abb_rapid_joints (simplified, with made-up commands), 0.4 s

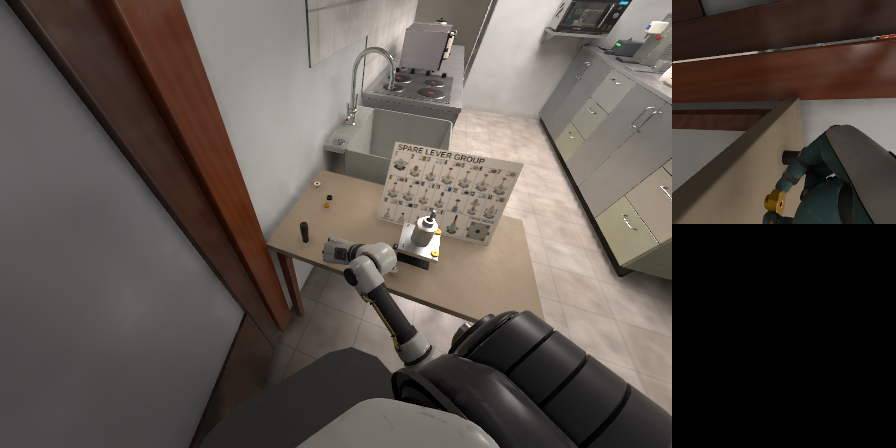R joints -8 13 120 26 -55 -68, 457 -256 46, 59 -32 -74, 51 86 4, 8, tips 15 30 124, 15 63 125, 6 44 69, -10 40 61, -21 40 55. Torso joints 333. Base. Head -29 46. Camera 83 -42 672, 58 -33 -74, -48 -88 2
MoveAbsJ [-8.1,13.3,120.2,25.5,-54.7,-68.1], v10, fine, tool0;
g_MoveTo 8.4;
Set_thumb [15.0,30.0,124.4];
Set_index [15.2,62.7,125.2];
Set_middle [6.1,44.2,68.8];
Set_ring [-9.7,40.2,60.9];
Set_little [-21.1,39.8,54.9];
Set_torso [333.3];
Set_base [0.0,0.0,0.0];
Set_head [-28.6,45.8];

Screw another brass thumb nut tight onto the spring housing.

MoveAbsJ [-11.8,14.5,125.3,6.3,-55.6,-44.7], v200, fine, tool0;
g_MoveTo 0.0;
Set_thumb [16.0,40.9,121.4];
Set_index [16.4,53.2,122.4];
Set_middle [6.1,44.2,64.6];
Set_ring [-9.7,41.3,57.2];
Set_little [-21.3,40.9,52.0];
